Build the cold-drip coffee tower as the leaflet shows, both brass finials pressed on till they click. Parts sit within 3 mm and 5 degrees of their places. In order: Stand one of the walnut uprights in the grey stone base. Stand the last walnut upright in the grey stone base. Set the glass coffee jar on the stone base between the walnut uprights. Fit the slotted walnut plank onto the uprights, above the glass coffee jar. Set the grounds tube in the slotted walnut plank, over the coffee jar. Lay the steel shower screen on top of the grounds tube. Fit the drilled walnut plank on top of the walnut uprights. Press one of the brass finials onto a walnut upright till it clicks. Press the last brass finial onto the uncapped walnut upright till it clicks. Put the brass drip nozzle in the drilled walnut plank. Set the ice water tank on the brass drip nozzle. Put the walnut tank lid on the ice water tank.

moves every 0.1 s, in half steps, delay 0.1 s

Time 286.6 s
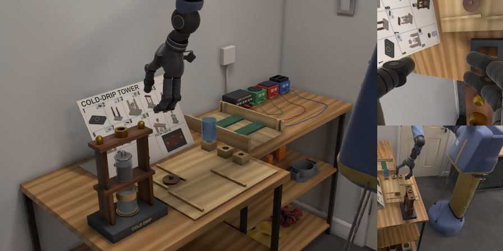C523 R477614568462589526549543424070t500453677i515545678m485546678e576488614

R539512556528476507500e529494519
R539514556530476502500e527498521
R539516556530478500500e525502521
R539518560530478496500e525506521
R539518562530478492500e527506523
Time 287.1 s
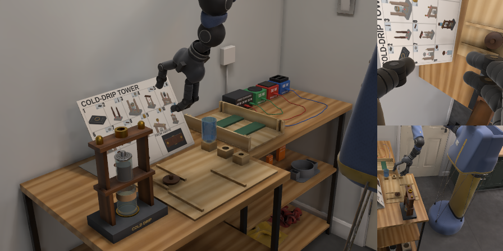C523 R487618585451579538561562450070t500453677i515545678m485546678e584486619

R539518560527478489500e525508521
R537520560527478487500e534526534
R537520558525478483500e540544546
R537522558523478479500e547556552
R535522558521480475500e545556548
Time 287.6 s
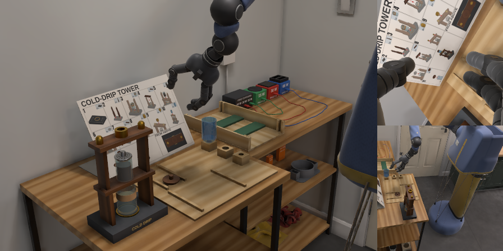C523 R497624602452574546576562480070t500453677i515545678m485546678e592490627

R535524554519480473500
R533524552519480473500e531528526
R533524552517480473500e540544534
R535528552515480473500e540542532
R535532556515480471500e531532524
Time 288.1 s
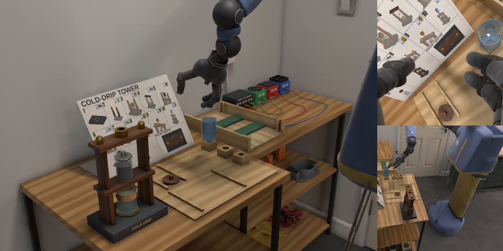C523 R506631618461577550590542505070t500453677i515545678m485546678e602500636

R531534554515478473500e533546526
R533538554515478473500e535554528
R535546556517478473500e529554525
R533552554517476475500e533566526
R530566546517476477500e529572525
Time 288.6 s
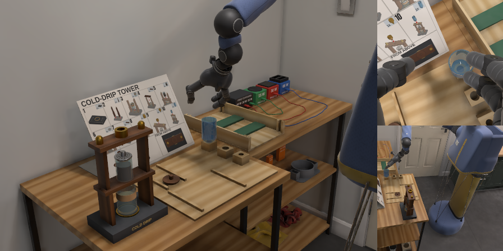C523 R515642634470579554594516529070t500453677i515545678m485546678e610511643

R528574541517478481500e525578521
R517562523513484487500e521580517
R510548507508490494500
R502522500504496498500
R500506496
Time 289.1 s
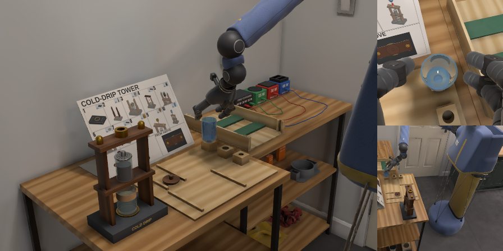C523 R520659642472577558590500544070t500453677i515545678m485546678e616529647

R500498494502500500500
hold
hold
R500512496
R498530494
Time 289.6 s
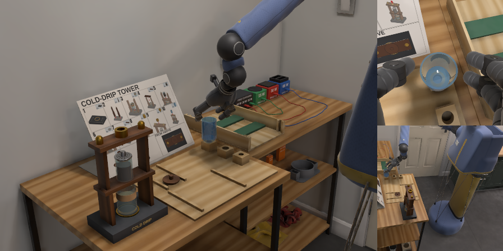C523 R520659642472576558590500544070t500453677i515545678m485546678e615530647

R498540494498500500500
R500540496
R502532496
R500522496
R500508496
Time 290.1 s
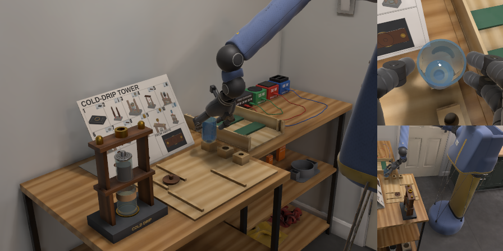C523 R519670641472577558590500544070t500453677i515545678m485546678e613536647

hold
hold
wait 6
Rt500505500i500495500m500495500
hold
Rt500505500i500495500m500495500
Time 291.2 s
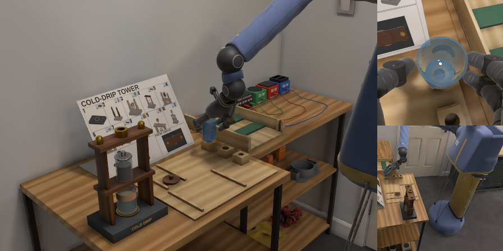C523 R520670641472577558590500544068t500454677i515544678m485545678e613537647

Rt500505500i500495500m500495500
Rt500505500i500495500m500495500
Rt500505500i500495500m500495500
Rt500505500i500499500m500495500
Rt500501500m500499500
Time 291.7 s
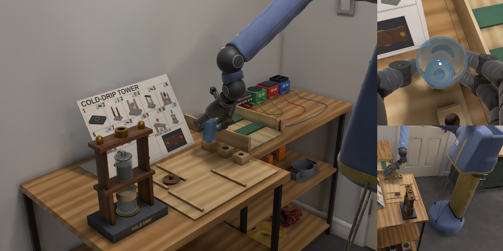C523 R520670641472577558590500544053t500462677i515537678m485537678e613537647

Rt500507498i500495499m500496499
Rt500513497i500490498m500491498
Rt500517495i500487497m500488497
Rm500488497
R500486496t500516496i500486497m500487497
R500468496
R500450496
R498442492500498500500e510468503
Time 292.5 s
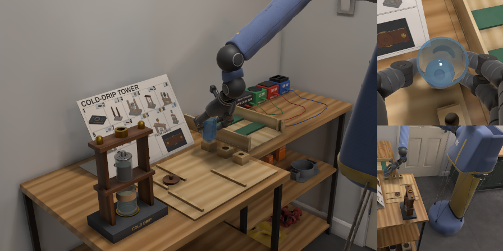C523 R520668641472577558590500544050t500464676i515537678m485536678e613536647

R489438481500496500500e502460498
R480432461502492500500
R469430442502490500500
R462432432500488500500
R456432426500488500500
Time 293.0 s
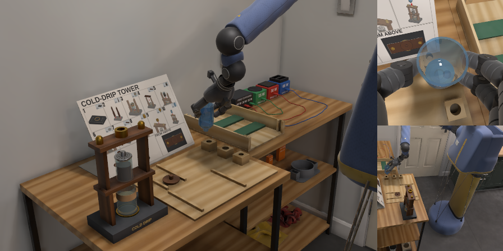C523 R516652634468576556587500549050t500464676i515537678m485536678e611525646

R458436422500486500500e457460476
R454436418500486500500
R456442418500484498500
R454442418500484498500
R454444418500484500500
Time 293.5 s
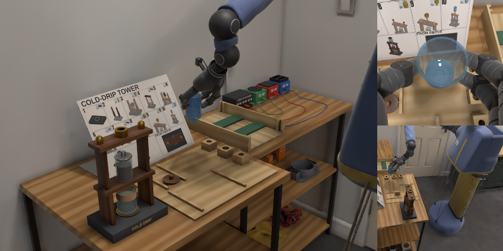C523 R504636614461576552580500560050t500464676i515537678m485536678e600514639

R456446418500484500500e460462470
R454446414500482500500e452434454
R454446414500482500500e453432450
R452448414500482500500e462450458
R454450414500482500500
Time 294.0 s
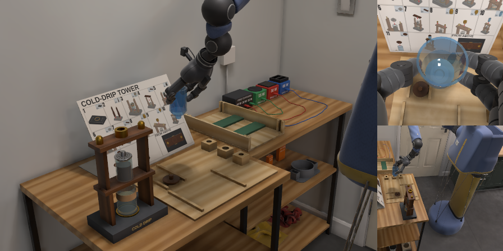C523 R492622592454576545570500572050t500464676i515537678m485536678e586500627

R454450416500482500500
R454454416498484500500
R449452412498484500500
R449454410500484500500
R451456410500482500500e466480460
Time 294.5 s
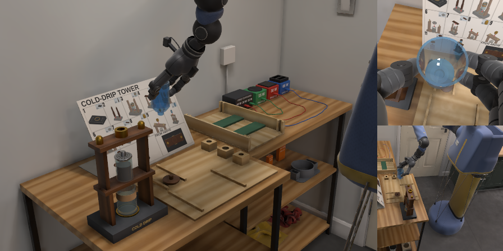C523 R479610570448577537558500581050t500464676i515537678m485536678e576492617

R451458410500482502500e466482460
R451458410500484502500e464488460
R451464412500486500500e462492458
R449470410498486500500e462496456
R452478414498488500500
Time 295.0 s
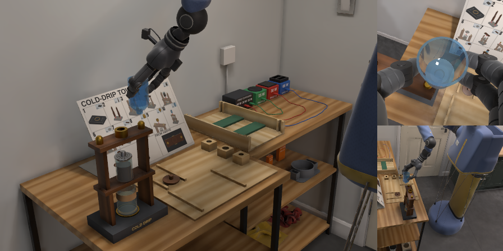C523 R466600546443577530545499589050t500464676i515537678m485536678e565487603

R458490422500488502500
R471506441500492502500
R482522465500494500500
R493522484
R500510496
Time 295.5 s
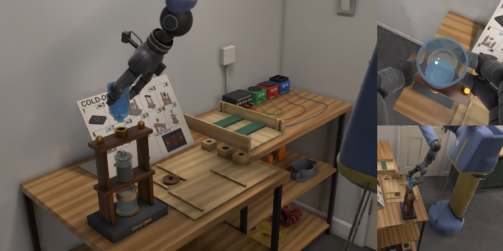C523 R456600529441577524538499593050t500464676i515537678m485536678e556488593

hold
R502498498500500502500
hold
hold
R502502498
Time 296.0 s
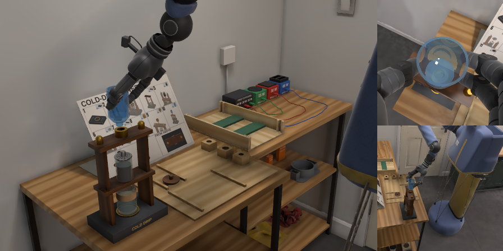C523 R456601529440576524537500593050t500464676i515537678m485536678e555490593

R504508500
R504512500
R502514498
R502514496
R500514496
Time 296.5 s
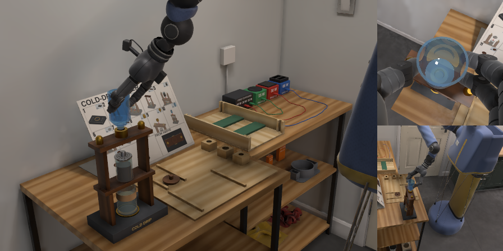C523 R456604529440577524537500593050t500464676i515537678m485536678e555491594

R500512496
R500512496
hold
hold
hold
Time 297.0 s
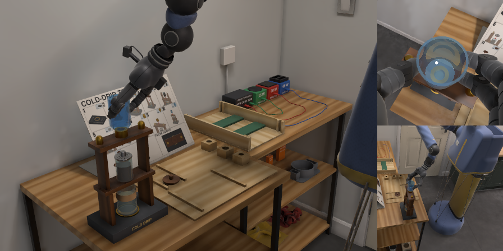C523 R456607529440576524537500593050t500464676i515536678m485536678e554494594

Ri500487498
Rt500506501i500496501m500496501
Rt500483506i500517505m500517505
Rt500459504i500536504m500536504
Rt500449498i500543500m500543500
Rt500463494i500537495m500538495
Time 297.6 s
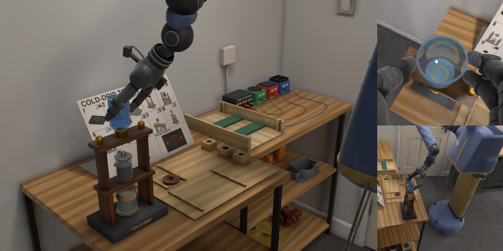C523 R456608529440576524537500593085t500446682i515553683m485553683e554494594

Rt500482495
hold
Rt500499500m500503499
Rt500499500
R502494496t500504500i500496500m500496500
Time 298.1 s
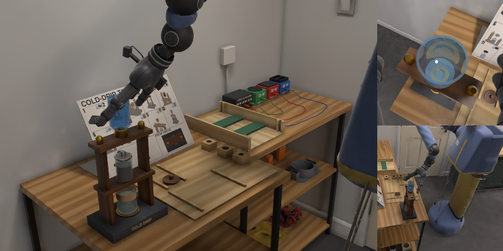C523 R456608529440576524537500593152t500409677i515590678m485590678e554494594

R502474496t500512500i500488500m500488500
R504450498i500489500m500488500
R518446501498500498500t500509499i500490499m500489499
R538460506498502496500t500507499i500490499m500489499e531470520
R561506515496504494500t500506500i500489500m500489500e528494531
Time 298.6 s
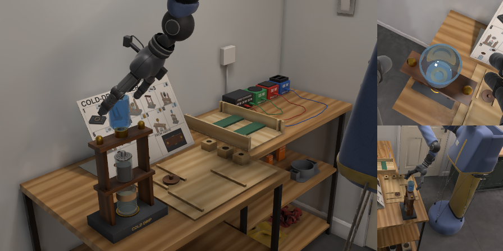C523 R458600529440577524537500593133t500421677i515577678m485576678e557489595

R575546520494504494500t500506500i500488500m500488500
R577572526494504498500t500507500i500488500m500487500
R572580530494504502500t500508500i500488500m500488500
R566582533494504504500t500508500i500488500m500488500
R560584539494504504500t500508500i500488500m500488498
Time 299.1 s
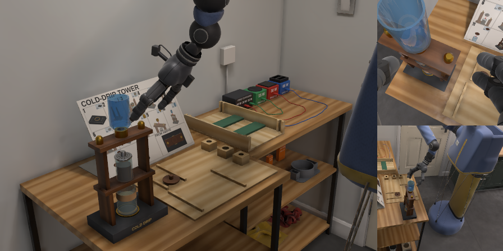C523 R476612536443579521540505591103t500432677i515558678m485557678e564494606

R552588543492504500500t500509500i500488495m500488493e539574564
R543588548492506494500t500510500i500488489m500488488
R529586555489506487500t500510500i500487483m500487485
R519588559489504477500t500510498i500489487m500489489
R509580560486504471500t500511491i500490493m500490494
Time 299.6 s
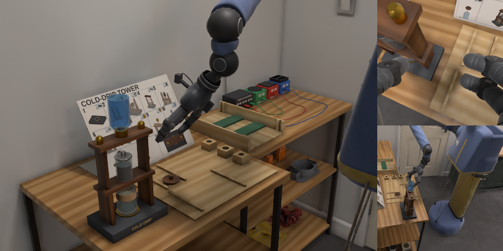C523 R489635549446582518545510589068t500446677i515537667m485536666e573512621

R499574558486504467500t500512486i500490498m500491498
R493570556488504463500t500512485i500495500m500495500e502536508
R489568557488504463500t500511490i500495500m500495500e490530497
R483568559488506465500t500508495i500496500m500496500e479538489
R479572563490506464500t500506499i500496500
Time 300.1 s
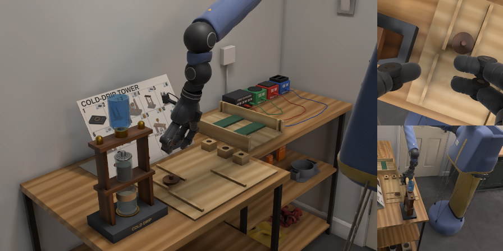C523 R489657565474596509551505586037t500466660i515525660m485525660e577524627

R477574565492506468500t500505500
R477574561493504476500t500507500
R482560543495504486500t500504500m500499500
R489542523500502492500
R496520508i500498500m500498500
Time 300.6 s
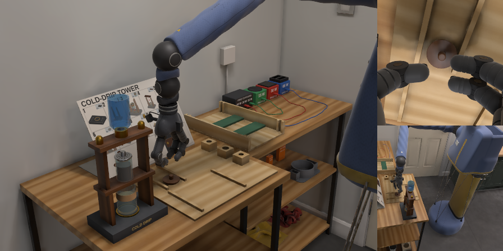C523 R483676581499600501555499583024t500475658i515522660m485521660e569537622

R500504498t500504498i500496498m500497499
Rt500501500i500499500m500499500
Rt500501501i500502501m500502501
R500500498i500502501m500502501
R498514498
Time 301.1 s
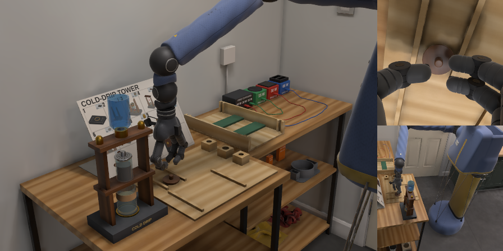C523 R483679582501600502555498583020t500477658i515520660m485520660e568539620

R498530496
R498542496498502500500
R500544496
R502536498
R502524498
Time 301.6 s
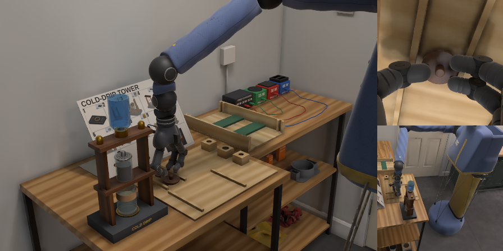C523 R483688582501600501556499583021t500477659i515521660m485521660e567545619

R500510498
R500502496
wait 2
Rt500499500
hold
R500500498
hold
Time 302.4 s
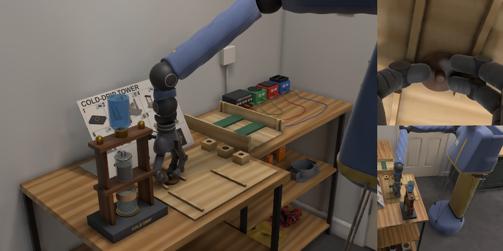C523 R483691582501600501556499583021t500477658i515521660m485521660e566547619

hold
Rt500504500i500496500m500496500
Rt500505500i500495500m500495500
Ri500495500m500495500
Rt500503500i500495500m500495500
Rt500503500i500495500m500495500
Ri500495500m500501500
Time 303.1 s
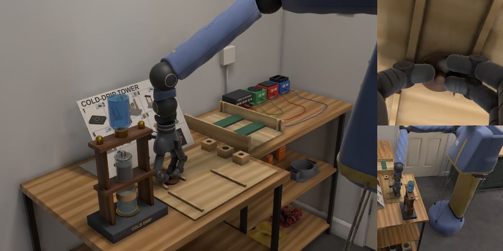C523 R483691582501600501556499583011t500482658i515515660m485516660e566547619

Rt500500501i500495500m500501500
Rt500498500i500495500
Rt500499500i500501500m500499500
Rt500502499i500501499m500497499
R502496498t500503499i500500499
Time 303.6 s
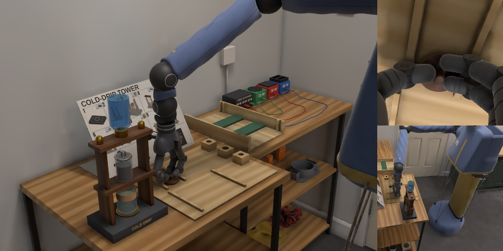C523 R483691582501600501556499583007t500483658i515509660m485515660e566547619

R500476498t500503499
R498452496
R494424496i500499500m500497499
R490406497
R480396495
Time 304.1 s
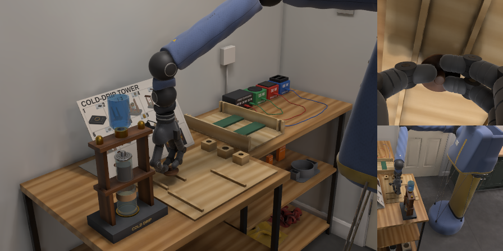C523 R482680582500600501556499583005t500484658i515509659m485515660e567542620

R474392491t500503499e489432487
R461392490e483432479
R457394488e479444475
R451394486e476448471
R449400483
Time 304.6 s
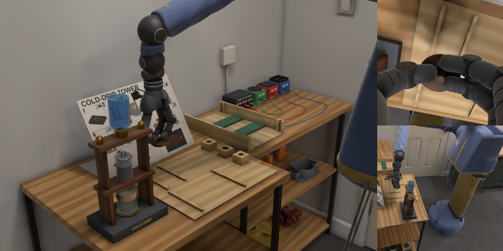C523 R473652580501600501556499583005t500485658i515509659m485515660e566524617

R447402481
R445402477
R444402471e463448446
R444406465e460430432
R450406459e462432430
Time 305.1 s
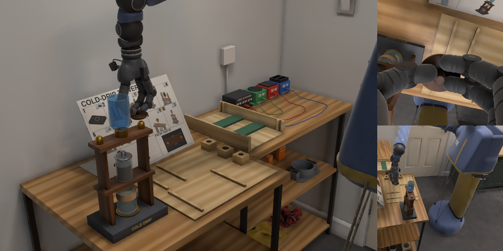C523 R459627575501600501556499583005t500485658i515509659m485515660e559509606

R453406448e467446434
R461410440e470444431
R469414434e474438427
R480418423e481444435
R493428412
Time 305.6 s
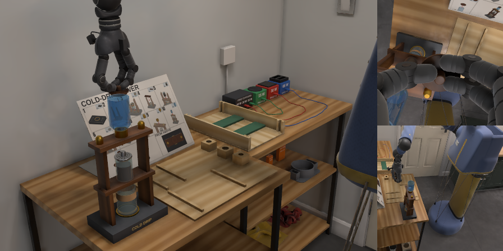C523 R448603560501600501556498583005t500485658i515509659m485515660e551491588

R505438406e493454450
R515448401e495450448
R521468409e496468462
R522490419e493492478
R515516449e490512493
